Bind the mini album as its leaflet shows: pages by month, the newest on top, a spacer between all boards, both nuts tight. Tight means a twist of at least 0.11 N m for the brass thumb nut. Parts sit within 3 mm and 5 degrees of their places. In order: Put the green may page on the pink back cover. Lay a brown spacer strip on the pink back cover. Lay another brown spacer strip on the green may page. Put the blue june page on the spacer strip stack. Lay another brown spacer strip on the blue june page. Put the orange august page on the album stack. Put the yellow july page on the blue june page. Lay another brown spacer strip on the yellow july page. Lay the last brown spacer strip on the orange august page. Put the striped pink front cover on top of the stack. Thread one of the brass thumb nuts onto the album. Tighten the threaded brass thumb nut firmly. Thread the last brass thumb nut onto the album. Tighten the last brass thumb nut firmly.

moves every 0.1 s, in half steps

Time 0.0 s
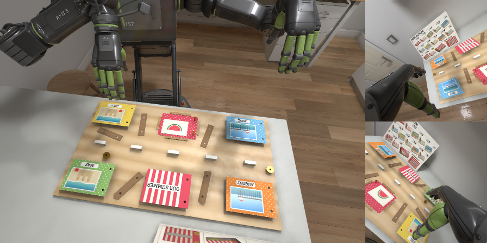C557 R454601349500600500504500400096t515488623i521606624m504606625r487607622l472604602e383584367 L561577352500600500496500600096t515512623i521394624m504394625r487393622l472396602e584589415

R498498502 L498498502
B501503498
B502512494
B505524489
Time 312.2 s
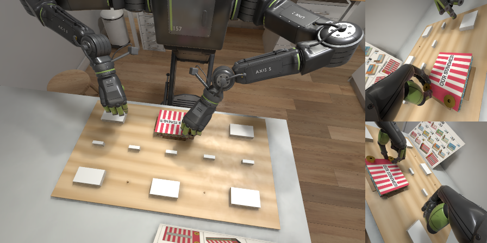C557 R448633345500600500535500406000t521544580i517548625m506543574r490541566l478539560e380573415 L508645334501600500576499565014t517466623i524438625m507436624r490460562l479460556e599572355

L500494500498564504500l500500498e505456510
L500494500500558502500m499516493r500500497l500500498
L500492498498552502500l500500498e492478501
L502494496498550502500e506524499
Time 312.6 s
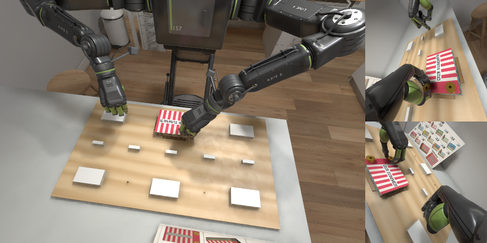C557 R448634345500600500535500406000t521544580i517548625m506543574r490541566l478539560e380573414 L508645334501600500596499527014t517467624i523439625m505437624r490460559l479460553e599564356

L502494496498548502500t501472488i498514495m500514494r500499498l500499498e516560498
L502496498498554502500t501474489i498513495m500513494e512580497
L502498498500568502500e495584494
L502498498500578500500t500476490i498512495m500513494r500499499l500499499
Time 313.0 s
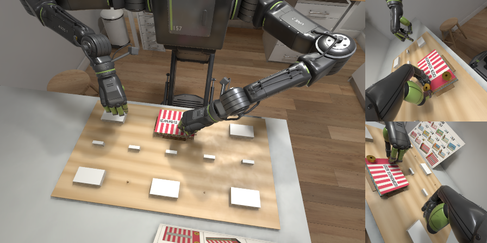C557 R448634345500600500535500406000t521544580i517548625m506543574r490541566l478539560e380573414 L509645334500600500598500481014t517467624i524439625m506436625r490459557l478459552e601580356

L502498500500586500500m500512495
L502498500500596502500t499477491i498512496r499499499
L500498500500606502500t500476490m499513494r499499499e412516469
L500496502500610500500
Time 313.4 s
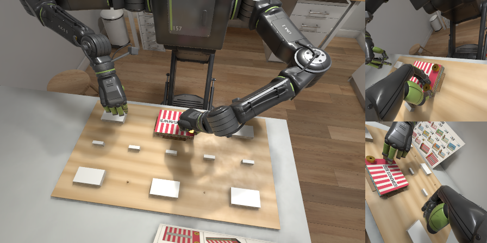C557 R448633345500600500535500406000t521544580i517548625m506543574r490541566l478539560e380573414 L509645334500600500558500419014t516467624i524439625m506436625r490458556l478458551e587586350

L500498502500612500500e395496477
L498498504500596500500
L498496504500552500500
hold
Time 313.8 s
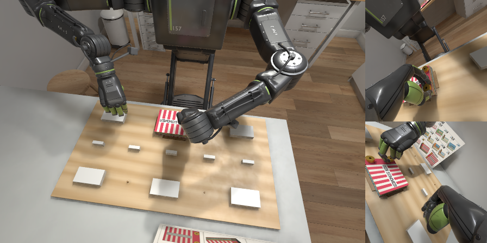C557 R448634345500600500535500406000t521544580i517548625m506543574r490541566l478539560e380573414 L509645333500600500508500400014t516467624i524439625m505436624r490457556l478458551e570586347

hold
hold
L500496504500496500500t499485495i499507498m500508497
L500496502500486500500t500497500i500501500m500501500e510494501
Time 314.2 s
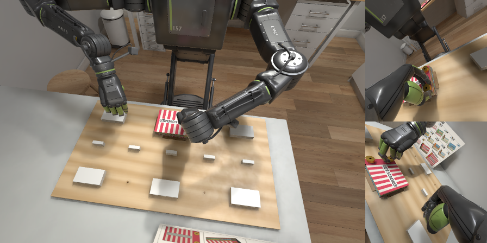C557 R448634345500600500535500406000t521544580i517548625m506543574r490541566l478539560e380573414 L509645334500600500511500401015t516468624i524439625m505436624r490457556l478458551e570586347

L500498502500470500500t500502500i500498500m500498500
L502498502500452500500t500503500i500496500m500496500
L502498502500426500500t500508500i500492500m500492500r500501501l500501501e566498511
L502498500500406500500t500510499i500491500m500491500r501503503l501502503
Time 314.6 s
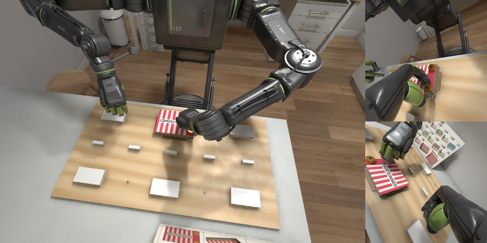C557 R448634345500600500535500406000t521544580i517548625m506543574r490541566l478539560e380573415 L508645334501600499554499416027t516474624i524433625m505430625r490458557l478459552e580585348

L504496500500400502500t499508500m501496500r500502506l501502505
L504498502500402502500t499503500e584486530
L502498502500408502500r500500503
L500496502500416502500r500500502l500500502e553466523
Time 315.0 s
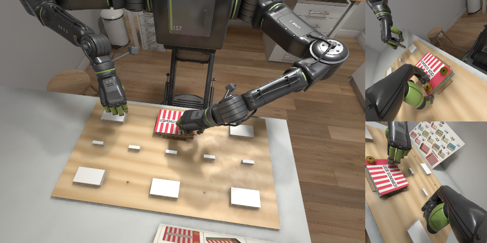C557 R448633345500600500535500406000t521544580i517548625m506543574r490541566l478539560e380573415 L508645334500600500596499472036t515479624i524428625m506428625r490460562l479461556e597582354

L500496502500426502500r500500502
L498496502500434502500r500500502l500500502e515446510
L498498502500440500500r500500502
L500496502502446500500r500500502l500500502e486440501
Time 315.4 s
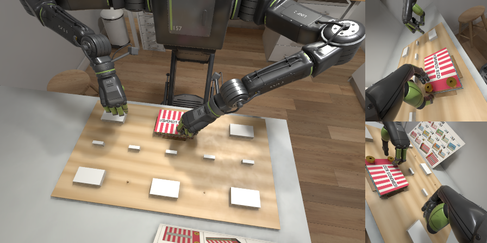C557 R448634345500600500535500406000t521544580i517548625m506543574r490541566l478539560e380573414 L508645333501600499598500521036t515479624i524428625m506428625r490460565l478461558e601571356

L500498504502450502500
L501500506502448500500r500500501
L500500504502442500500
L500498500500436500500l501500500
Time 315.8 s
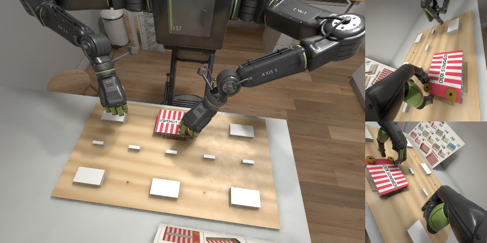C557 R448633345500600500535500406000t521544580i517548625m506543574r490541566l478539560e380573414 L508645334500600500581500559036t515479624i524428625m506428625r490460566l478461560e600568356

L502498500500424498500
L500498500500414498500e457524476
L498498500500404498500
L500500500500398498500e414514467
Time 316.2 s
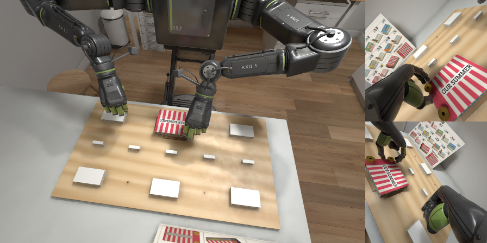C557 R448633345500600500535500406000t521544580i517548625m506543574r490541566l478539560e380573414 L508645334500600500526500597036t515479624i524428625m506428625r490460566l479461559e591574352

L502500500500396498500
L502500500500396498500e405520478
L500500504502430498500
L500498504502472498500
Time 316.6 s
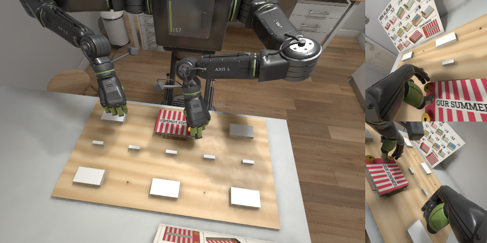C557 R448634345500600500535500406000t521544580i517548625m506543574r490541566l478539560e380574415 L508645333500600500466500594036t515479624i524428625m506428625r490460566l479461559e574577347

R504494502500500500500 L504496502500494498500
hold
L502500502
hold
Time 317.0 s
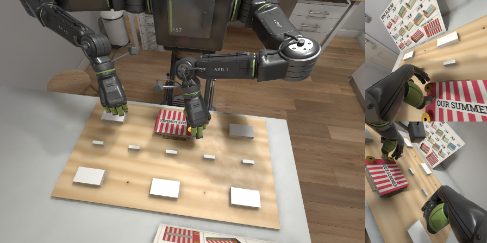C557 R448633345500600500535500406000t521544580i517548625m506543574r490541566l478539560e380574414 L508645333500600499465501594036t515479624i524428625m506428625r490460566l479461559e573577347

L500500502
L500500502
hold
hold
Lt500497500i500502500m500502500
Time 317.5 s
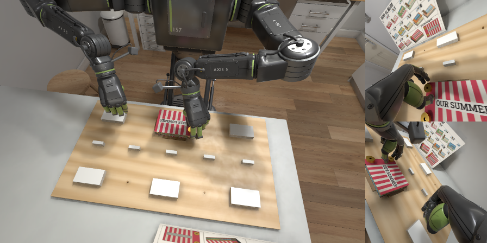C557 R448634345500600500535500406000t521544580i517548625m506543574r490541566l478539560e380574415 L508645333501600500465501594036t515479624i524428625m506428625r490460566l479461559e573577347

L502496502502508502500t500489500i500511500m500511500
L502496502502548502500t500489500
L502496500500590502500t500495500i500505500m500504500e580480518
L504496502498608502500t500493498i499502499m500502499r500500499l500500499
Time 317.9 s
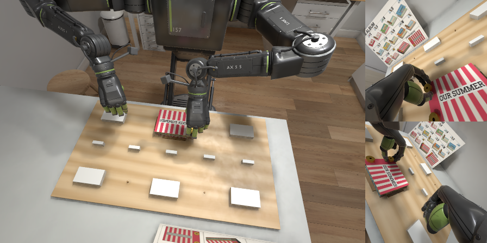C557 R448634345500600500535500406000t521544580i517548625m506543574r490541566l478539560e380574415 L508645333501600501511499599020t516471625i524437625m506436625r490460566l479461559e582575349

L504496504498610502500t501480492i498507497m499507496r500500497l500500498e598484534
L502496502498604502500t502469487i498514495m499514494l500500497
L502494502498596504500t502470487i498515494m499515493r500500497e553476529
L502494500498582504500i498516494m500516493r500500497l501499498
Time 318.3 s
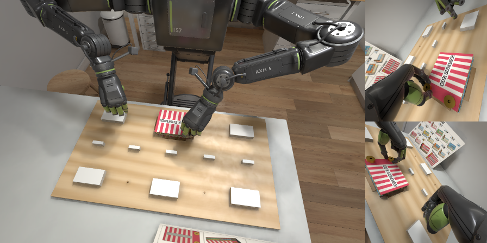C557 R448633345500600500535500406000t521544580i517548625m506543574r490541566l478539560e380574415 L508645334501600501576499565015t516467623i524438624m506436624r490460562l479461557e599571355

L500494500498566504500t502471487r500500497l501499498e505464510
L500494500500558502500m499516493r500500497l501499498
L500492498498552502500r500500497l500500498
L500494498498550502500e510530499
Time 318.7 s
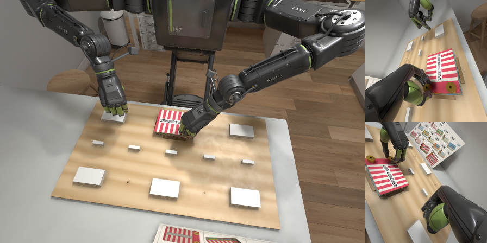C557 R448634345500600500535500406000t521544580i517548625m506543574r490541566l478539560e380574415 L508645334501600500596499527014t516467623i524439624m505437624r490460559l479460554e599565357

L502496498498550500500i497514495r500499498l500500498e518564498
L504498498498558500500e510586495
L504498500498572500500e493586493
L504500500500582500500t500471487i498515494r500499499l500499499
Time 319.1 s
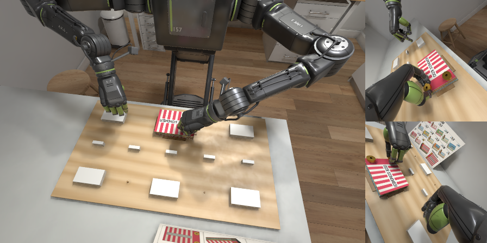C557 R448633345500600500535500406000t521544580i517548625m506543574r490541566l478539560e380574415 L508645334501600500598499478014t517467623i523438625m505437624r490459558l479460552e600581355

L504500500500590500500
L502498500500598500500
L502498502500606500500t499471487r499499499l500499499e410516469
L502498502500612500500
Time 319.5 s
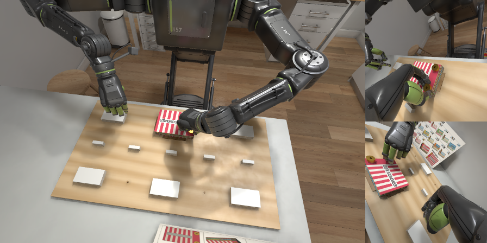C557 R448634345500600500535500406000t521544580i517548625m506543574r490541566l478539560e380574414 L509645334500600500555500417014t516467623i524439624m505437624r490458556l478458551e586588350

L500498504500614500500e393490477
L500498504500588500500
L500496504500544498500
hold
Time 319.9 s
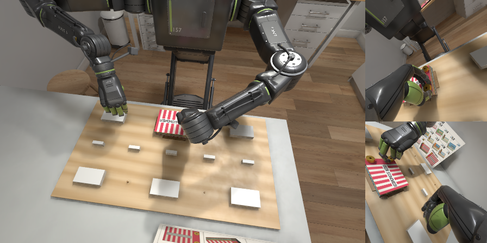C557 R448634345500600500535500406000t521544580i517548625m506543574r490541566l478539560e380574415 L508645333499600500508500400014t516467623i524439624m505437624r490458556l478458551e570586347

Lt500471488i498513496r500499500
hold
L500498504500498498500t500485495i499507498m501508497
L500498504500492498500t500499500i500500499m500501500r500501500
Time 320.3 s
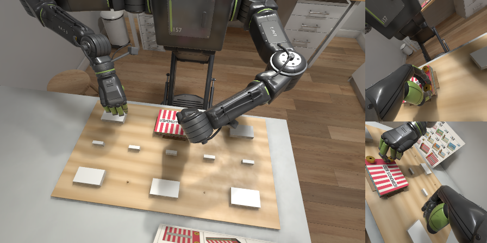C557 R448633345500600500535500406000t521544580i517548625m506543574r490541566l478539560e380574415 L508645334500600500509500400015t515468624i524439625m506437625r490457556l478458551e570586347

L502498504500478500500t500502500i500497500m500498500
L502498502500462500500t500503500i500495500m499496500e530498503
L502498502500440498500t500509500i500490501m500491500r500501502l500501501
L504498502500414498500t500510500m500492500l501503503
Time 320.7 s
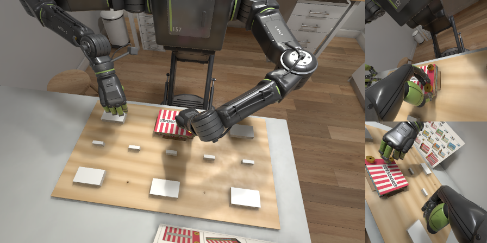C557 R448634345500600500535500406000t521544580i517548625m506543574r490541566l478539560e380574415 L508645334501600500545499411029t515475624i524431625m505430625r490459557l478459551e577586348

L504498502500400500500t500507500m501496500r500501506l500501504e591496523
L504498500500400500500t500502500r500501504l500501503
L504496502500406500500l500499504e575482528
L502496502500412502500i499500500r500500502l501501504
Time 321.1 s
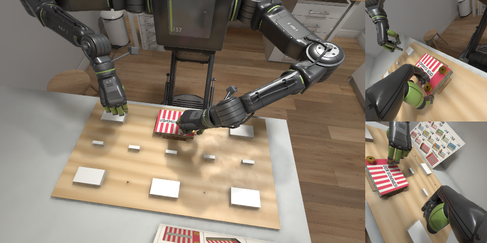C557 R448633345500600500535500406000t521544580i517548625m506543574r490541566l478539560e380574415 L508645333501600500593499464036t515479624i524428625m506428625r490460562l478460556e595584353

L500496502500420502500r500500502l501501504e547462523
L500498502500432502500r500500502
L500498502500438500500r500500502e509442509
L498496502500442500500r500500502
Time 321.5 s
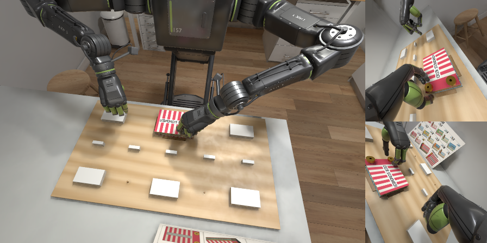C557 R448633345500600500535500406000t521544580i517548625m506543574r490541566l478539560e380574415 L508645333501600500599499516036t515479624i523428625m506428625r490460564l479461559e601574356

L498496504500446502500r500500502e490446503
L501500506502446500500
L502498504502442500500
L502500502502438500500
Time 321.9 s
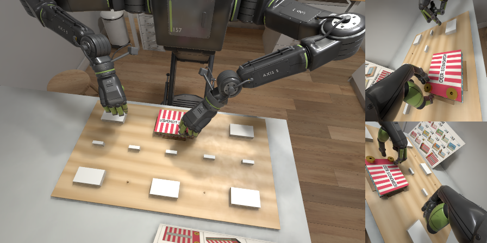C557 R448634345500600500535500406000t521544580i517548625m506543574r490541566l478539560e380574415 L508645334501600501583499556036t515479624i523428625m506428625r490460566l479461559e600567357

L500500500500430500500
L500498500500420498500
L500498500500408498500e443516472
L498498500500400498500
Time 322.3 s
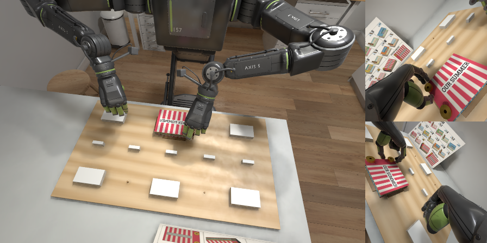C557 R448633345500600500535500406000t521544580i517548625m506543574r490541566l478539560e380574415 L508645333500600501534500594036t515479624i523428625m506428625r490460566l479461559e593573353

L498498500500396498500e404512468
L500500502502392498500
L502500504500414498500
L502500504500456498500
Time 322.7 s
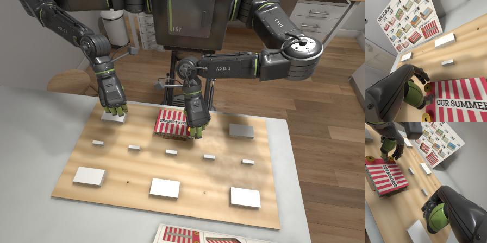C557 R448634345500600500535500406000t521544580i517548625m506543574r490541566l478539560e380574414 L508645333499600500467500594036t515479624i523428625m506428625r490460566l479461559e575577347

hold
hold
hold
hold
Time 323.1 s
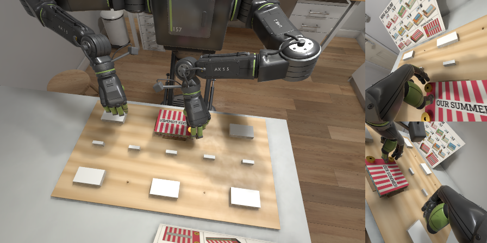C557 R448633345500600500535500406000t521544580i517548625m506543574r490541566l478539560e380574414 L508645333500600500465500594036t515479624i523428625m506428625r490460566l479461559e574577347

hold
hold
L504498502
hold
hold
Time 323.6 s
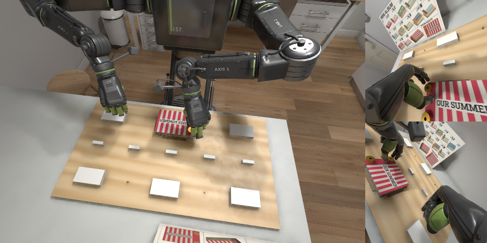C557 R448634345500600500535500406000t521544580i517548625m506543574r490541566l478539560e380574414 L508645333500600500466500594036t515479624i523428625m506428625r490460566l479461559e574577347

hold
L500498500t500490500i500510500m500510500
L500498500500508500500t500488500i500511500m500511500e502490502
L502498500500548500500t500489500i500510500m500511500e537482508
L502496502500590500500t501493498i500503499m500502499r500500499l500500499
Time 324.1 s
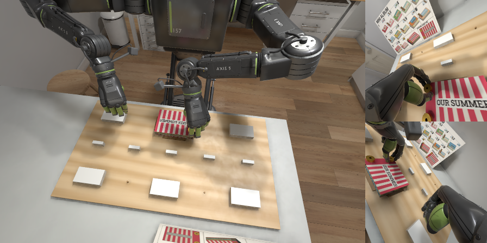C557 R448634345500600500535500406000t521544580i517548625m506543574r490541566l478539560e380574415 L508645333500600500481500598018t516471625i523438625m506437625r490460566l479461559e577575348

L504496502500608502500t501481493i499507497m500506496r500500497l500500498e593482526
L504496502498610502500t502470487i498512495m499512493l501500497
L502494502498606504500t502471487i498514494m499514493r500500497e580484534
L502494502498596504500t501470487i497516494m499516493r500500497l501499497
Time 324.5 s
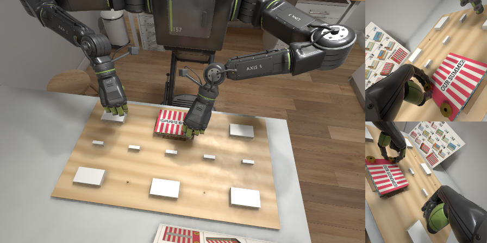C557 R448634345500600500535500406000t521544580i517548625m506543574r490541566l478539560e380574415 L508645334501600501557499582015t517467623i524438625m505437624r490460563l479461557e596572354

L500492500498580504500r500500497
L500494500498564502500r500500497l500500498e503458510
L500494500498556502500r500500497l500500498
L500492498498552502500
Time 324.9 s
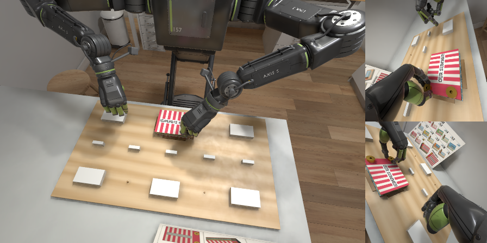C557 R448634345500600500535500406000t521544580i517548625m506543574r490541566l478539560e380574415 L508645334501600500591499541014t517467624i522438625m504438624r490460559l479460554e598564356

L502494496498548502500t500471487m501515493r500499498l500499498e512522501
L502496496498548502500e520562498
L502498498498554502500e516582496
L504498498498568500500t499472488i499515495m500514494r500499499l500499499e501590492
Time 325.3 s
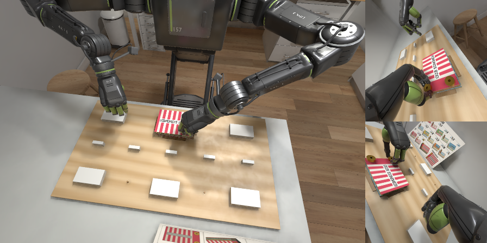C557 R448633345500600500535500406000t521544580i517548625m506543574r490541566l478539560e380574415 L508645334501600500600499503015t517468624i522438625m505438624r490459558l479459552e601574356

L504498498500580500500
L502498500500588500500
L502498502500596500500t498474489i498514495r499499499
L502498502500604500500e416516470
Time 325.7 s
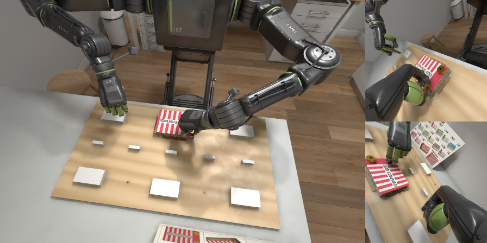C557 R448634345500600500535500406000t521544580i517548625m506543574r490541566l478539560e380574414 L508645334500600499581500441014t516467624i524439625m505437625r490458557l478459551e592587352

L502498502500610500500t498476490i498513495m501514493r499499499
L500496502500614500500i497512496m501514494r500499499e391496475
L500496502500596500500t500477491i497511496e408486483
L500496504500552498500m499514494
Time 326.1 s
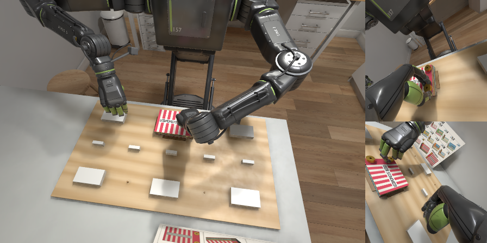C557 R448634345500600500535500406000t521544580i517548625m506543574r490541566l478539560e380574415 L508645333499600500515500401015t514468623i523439625m507436625r490457556l478458551e572586347

L502496504
hold
Lt501478492i499510497m500513494
R502498502 Lt500484495i499506498m500510496
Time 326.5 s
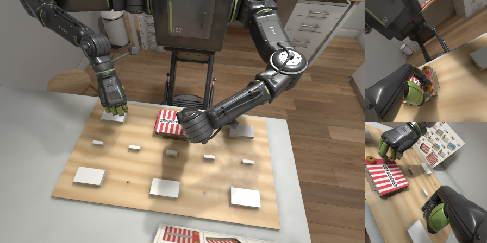C557 R448633345500600500535500406000t521544580i517548625m506543574r490541566l478539560e380574415 L508645334500600500508500400015t514468624i523440625m506436625r490457556l478458551e570586347

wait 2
Lt501483495
hold
Lt501482494i499507497m499511495
hold
Lt501484495i499506498m500509496
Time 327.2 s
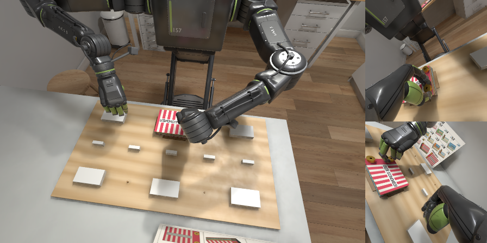C557 R448634345500600500535500406000t521544580i517548625m506543574r490541566l478539560e380574415 L508645334500600500508500400016t514469624i523440624m506437625r490457556l478458551e570586347

L502496502500496500500t500493499i500502500m500504499
L502496502500488500500t500501500i500499500m500499500
L502496502500472502500t500503500i500497500m500497500
L502496502500456502500t500504500i500495500m500496500
